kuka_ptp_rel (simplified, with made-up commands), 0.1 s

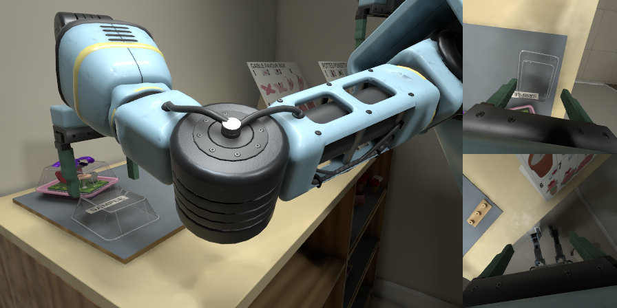R joints 158 14 -85 93 -54 100 -96, 401 -8 298, 0 0 -100, 0 -100 0, 110. L joints -5 72 64 95 -104 115 10, 308 668 84, 1 0 -100, -39 92 -1, 88. Torso joints 326. Base. Camera -196 683 259, 87 -41 -28, -43 -90 -1

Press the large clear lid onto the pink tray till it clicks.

R: PTP_REL {A1 0.06, A2 -0.03, A3 0.03, A4 -0.08, A5 0.03, A6 0.06, A7 -0.01}
L: PTP_REL {A1 -2.63, A2 0.29, A3 0.23, A4 0.39, A5 0.93, A6 -2.24, A7 2.33}
